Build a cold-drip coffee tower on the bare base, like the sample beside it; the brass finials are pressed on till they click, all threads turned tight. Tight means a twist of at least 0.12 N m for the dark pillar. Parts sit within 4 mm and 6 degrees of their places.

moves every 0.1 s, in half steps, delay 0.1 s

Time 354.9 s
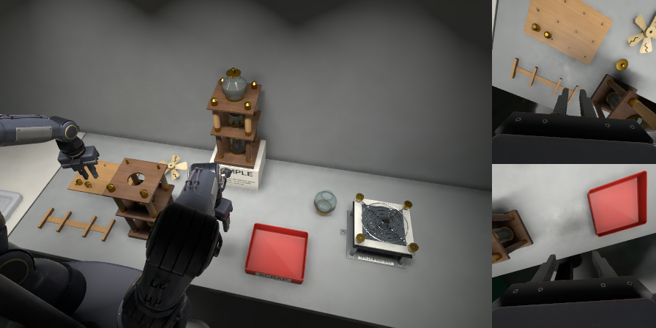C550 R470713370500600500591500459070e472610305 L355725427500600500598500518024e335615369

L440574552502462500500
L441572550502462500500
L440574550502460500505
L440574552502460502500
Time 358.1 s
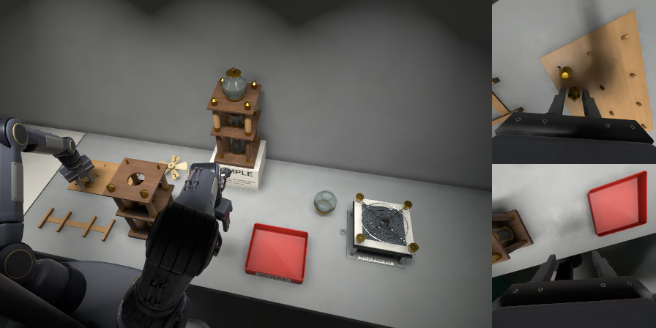C550 R470713370500600500591500459070e472610305 L327769451500600500567500574032e332649403

hold
L500498498500500502468
hold
L500498498500500500500
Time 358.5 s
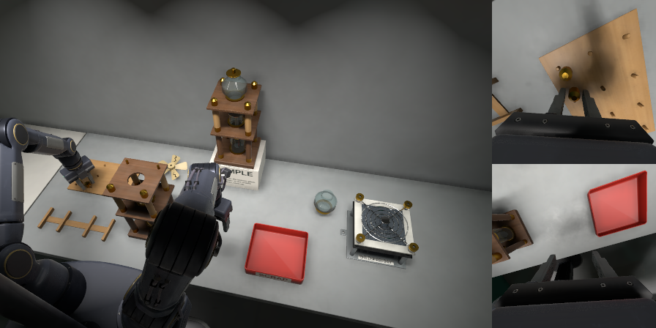C550 R470713370500600500591500459070e472610305 L327770451500600500567500574032e333649403

L500498498
hold
hold
hold
hold
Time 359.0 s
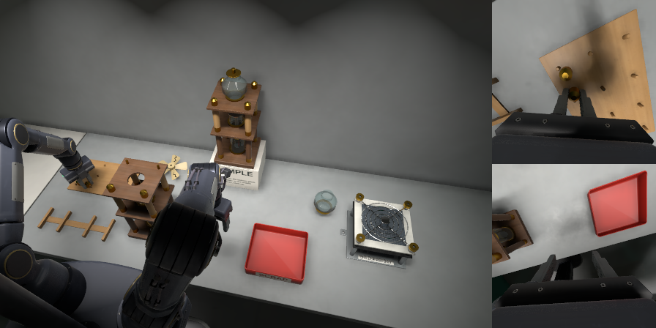C550 R470713370500600500591500459070e472610305 L327770451500600500567500574021e333649403

L500476498
L502450498
L505418497500502500500
L515400493500506500500
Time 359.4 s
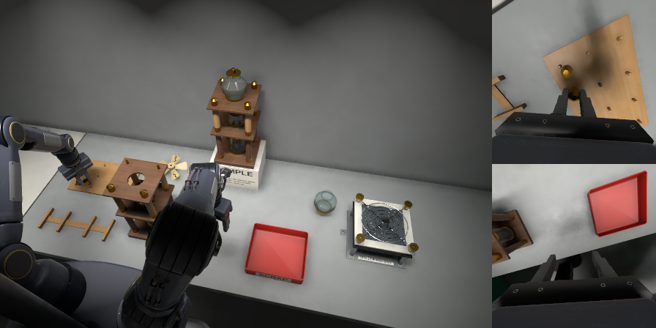C550 R470713370500600500591500459070e472610305 L327763451500600500567500574021e333646401

L540398485500518500500
L566410475500530500500
L579420470498538500500
L583420469498540500500
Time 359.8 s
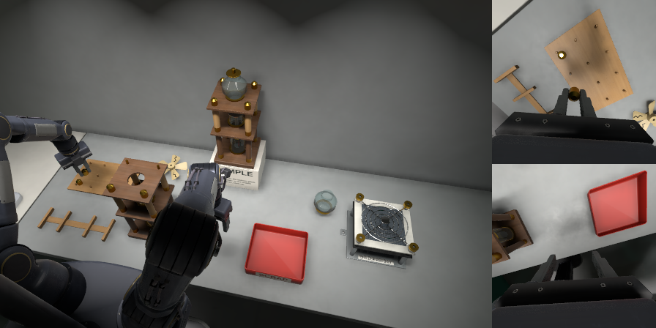C550 R470713370500600500591500459070e472610305 L337744448500600500578500563021e335633392

L583420467500540500500
L581420468500538500500
L583420467500538500500
L583420469498538500500
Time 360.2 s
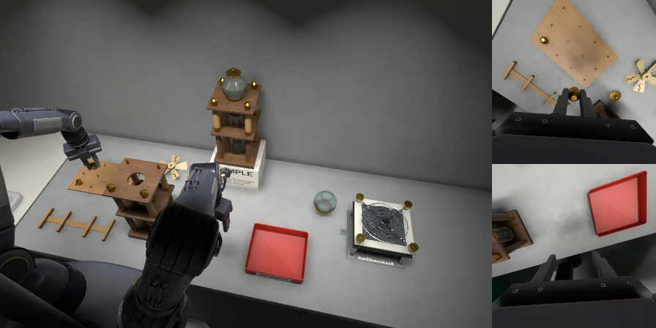C550 R470713370500600500591500459070e472610305 L354727442499600500592500539021e340623381

L581422470498538500500
L583418469500538498500
L581422468500538498500
L579422468500538500500
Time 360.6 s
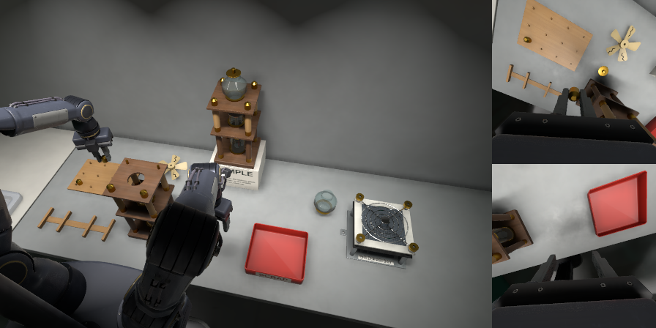C550 R470713370500600500591500459070e472610305 L371711436500600500599500512021e342617373

L583422469500538500500
L585424469500540500500
L593444465500544500500
L600464461500548500500
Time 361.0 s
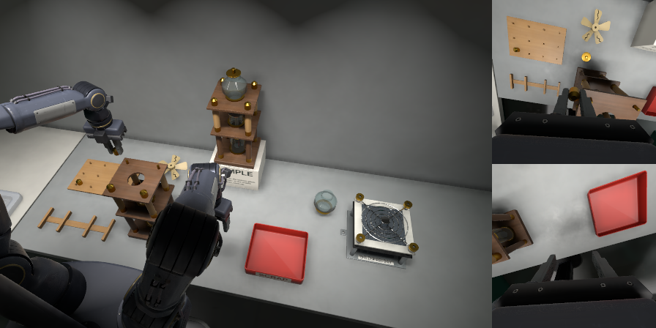C550 R470713370500600500591500459070e472610305 L389695430499600500599501483021e345614368

L605476458498550500500
L609478457498550500500
L602480461500548498500
L590484463500544498500
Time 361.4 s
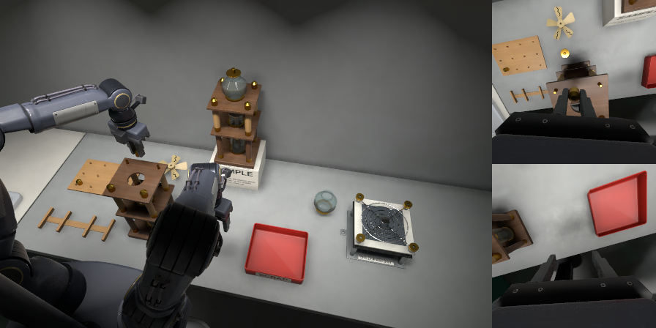C550 R470713370500600500591500459070e472610305 L411690422499600500587501450021e354615370

L564488473500532498500
L541492483500520500500
L517494492
hold
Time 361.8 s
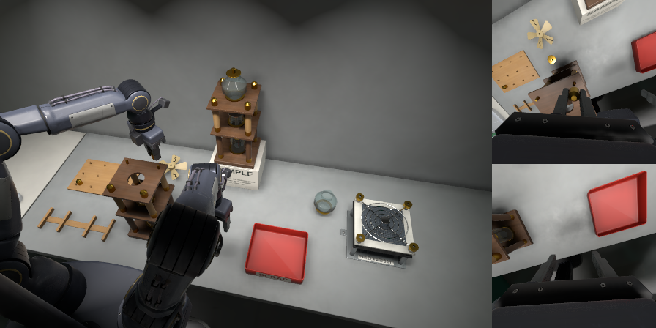C550 R470713370500600500591500459070e472610305 L423688417499600500575500433021e361617371

L498498498502500498500
hold
hold
hold
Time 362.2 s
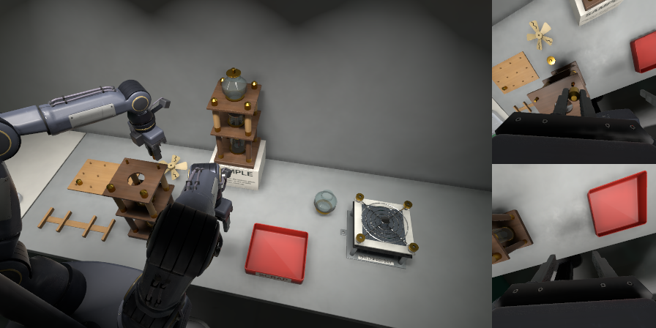C550 R470713370500600500591500459070e472610305 L424688417500600500575500433021e361617371

hold
hold
L496500499
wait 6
L495514497
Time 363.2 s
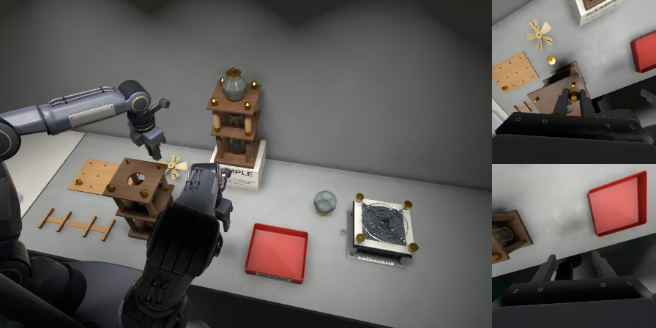C550 R470713370500600500591500459070e472610305 L423688417500600500575500433021e361617371

L491528496
L491540498
L496542499
L498538498
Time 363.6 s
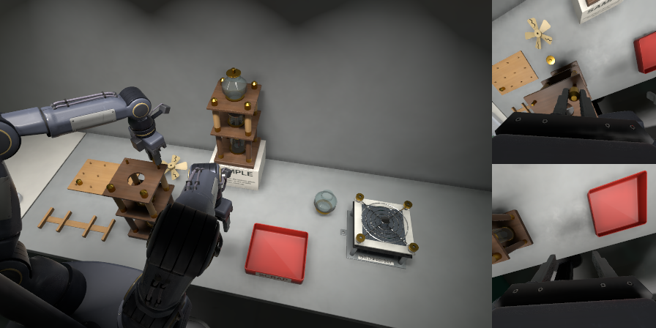C550 R470713370500600500591500459070e472610305 L422695417500600500575500433021e361618371

L498526498500500500500
L498518498
L498516498
L498516498
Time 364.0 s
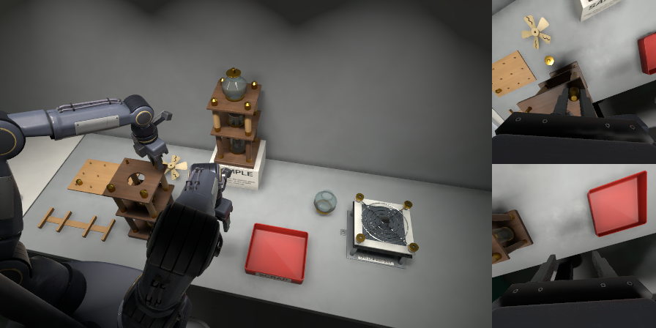C550 R470713370500600500591500459070e472610305 L422700417500600500574500433021e362619373

L498514498
L497516497
L497520497
L497522497
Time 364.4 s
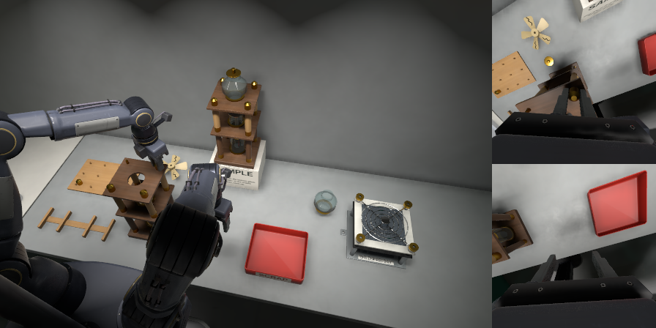C550 R470713370500600500591500459070e472610305 L423701417500600501575500433021e362619373

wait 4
L495514497
L495508497
L495504497
L495502497498500502511
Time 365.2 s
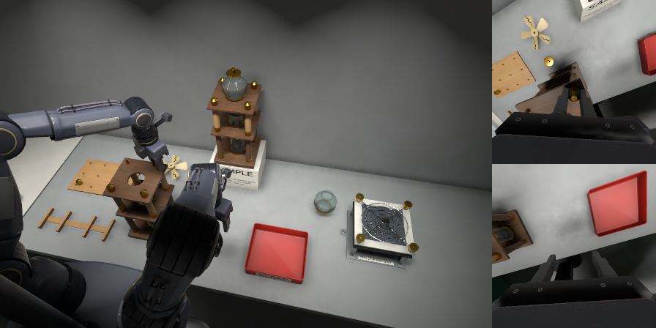C550 R470713370500600500591500459070e472610305 L423701417500600501574500433021e362619373

L495500497
hold
hold
hold
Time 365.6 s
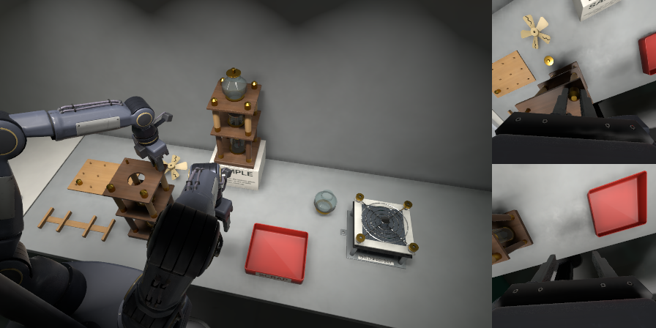C550 R470713370500600500591500459070e472610305 L422701417500600500574500433029e362619373

hold
hold
hold
L500480498
L500456498
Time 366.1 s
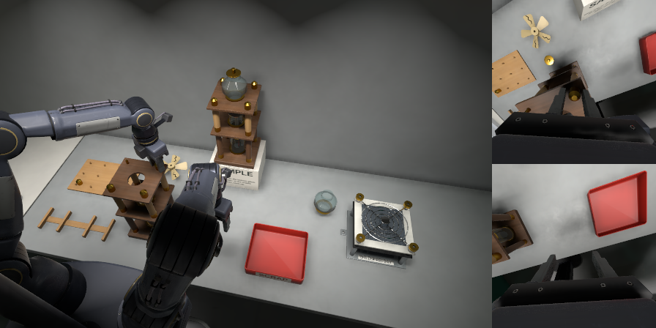C550 R470713370500600500591500459070e472610305 L422701417499600500574500433032e362619373

L498426498
L490416500
L469462509500502500500
L443522519500506500500
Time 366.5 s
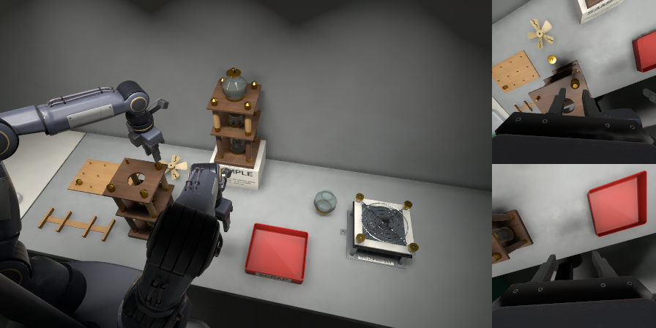C550 R470713370500600500591500459070e472610305 L421687417500600500574500433032e360617371

L414538529500506500500
L397520535500508500500
L391508537500508500500
L393510536500508500500
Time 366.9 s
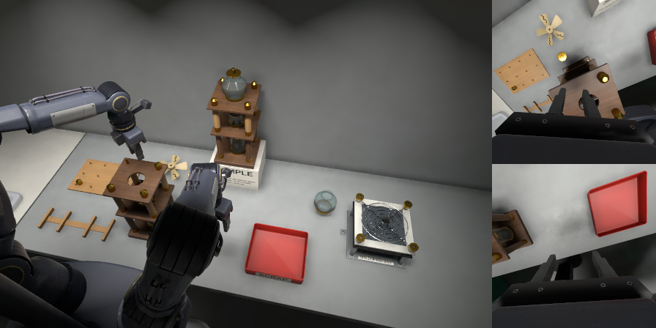C550 R470713370500600500591500459070e472610305 L404693424499600500571500429032e351616371

L395518536500508500500
L399526535500508500500
L403544534500506500500
L408558531500506500500
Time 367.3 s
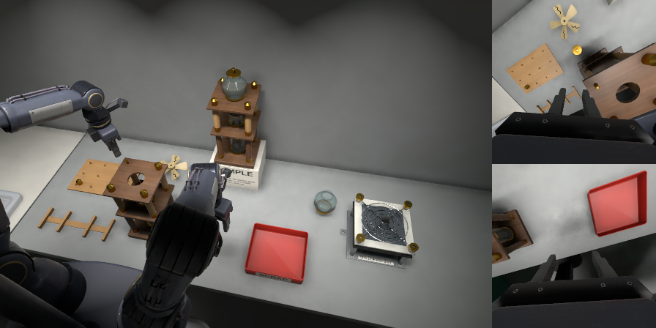C550 R470713370500600500591500459070e472610305 L383697431500600500567500426032e340615370

L416570527500506500500
L418572527500506500500
L420574528500506500500
L420576528502506502500
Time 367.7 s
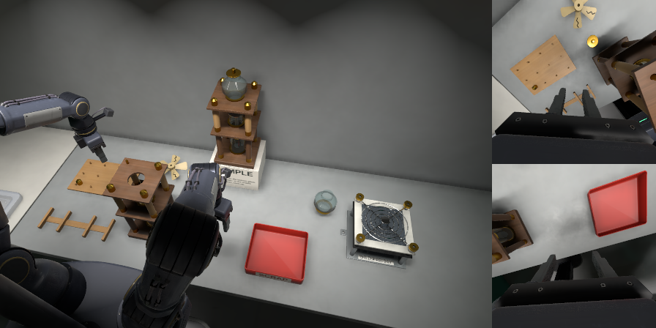C550 R470713370500600500591500459070e472610305 L365712437500600499564499423032e334618374

L424574525502506502500
L422576526500506500500
L420576528500506500500
L420574528502506500500
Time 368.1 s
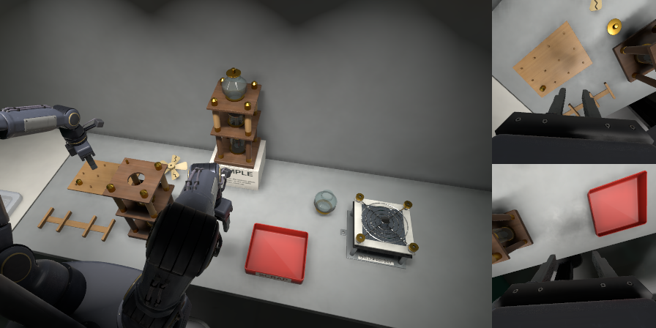C550 R470713370500600500591500459070e472610305 L349728443500600499560499420032e330624381

L422572526502506500500
L422574526500506500500
L422576526500506500500
L424574525500506500500
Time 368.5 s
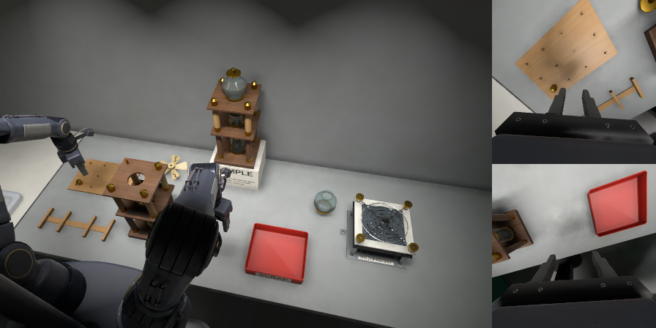C550 R470713370500600500591500459070e472610305 L333744449500600499556499417032e324633389

L428570524502504502500
L435560523502504502500
L453544517
L471526508500502500500
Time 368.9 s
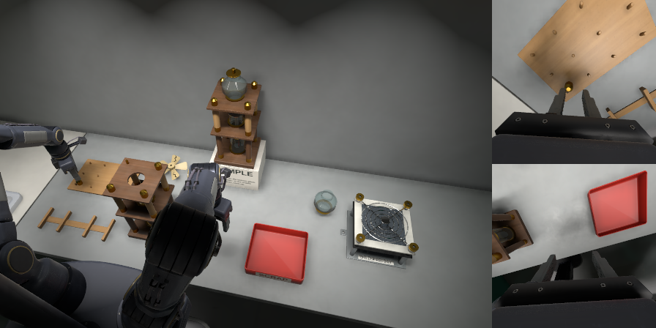C550 R470713370500600500591500459070e472610305 L318758454500600500554500416032e317644396

L488510503
hold
hold
hold
hold
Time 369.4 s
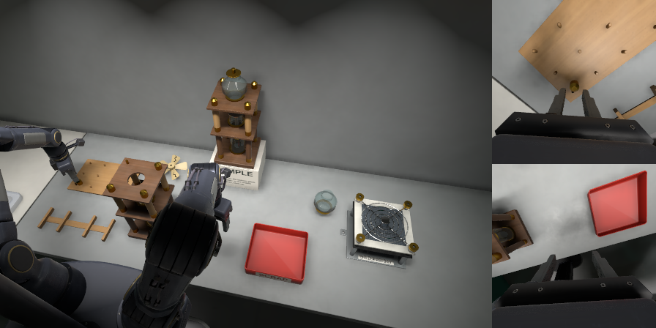C550 R470713370500600500591500459070e472610305 L316760455500600499553500415032e315648398

hold
L502498498
L503498497
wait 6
L500508500502500500500
L500522500
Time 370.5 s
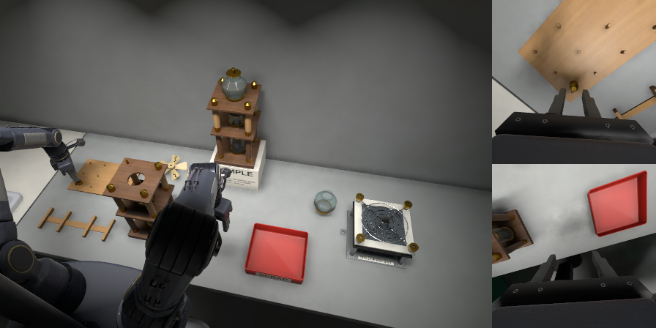C550 R470713370500600500591500459070e472610305 L316760455500600499553500415032e316648398

L500534498
L500538498
L500532498
L502520498
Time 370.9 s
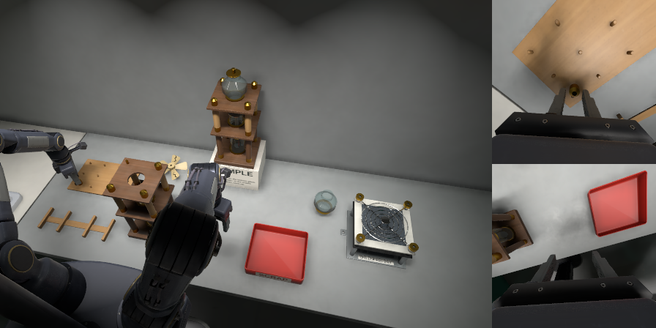C550 R470713370500600500591500459070e472610305 L316766455500600500553500415032e315652400

L502508498
hold
hold
L500498500500500500468
hold
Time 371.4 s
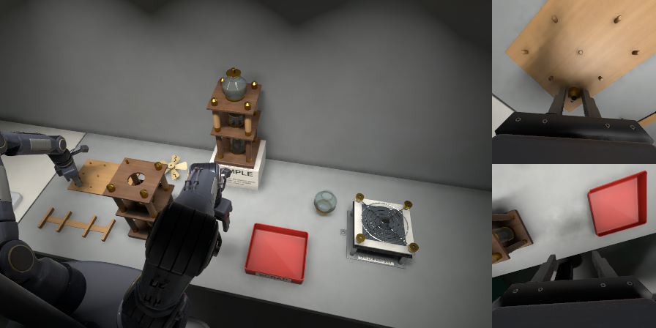C550 R470713370500600500591500459070e472610305 L316769455500600500553500415032e315654401

hold
hold
hold
hold
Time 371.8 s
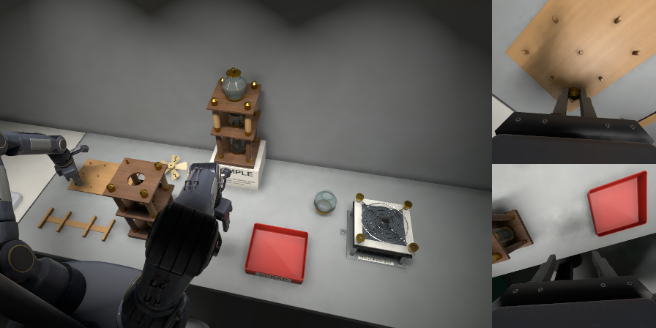C550 R470713370500600500591500459070e472610305 L316770455500600500553500415021e315654401

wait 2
L502478498
L502454498
L505422497
L510404492500498500500
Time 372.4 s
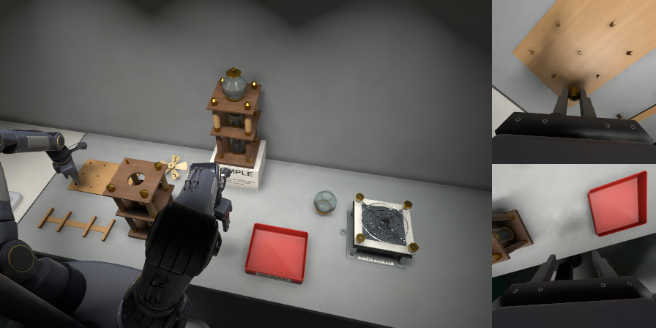C550 R470713370500600500591500459070e472610305 L316764455500600500553500415021e316651399

L537400482500494500500
L563416472500488500500
L579426466500486500500
L582426465500486500500
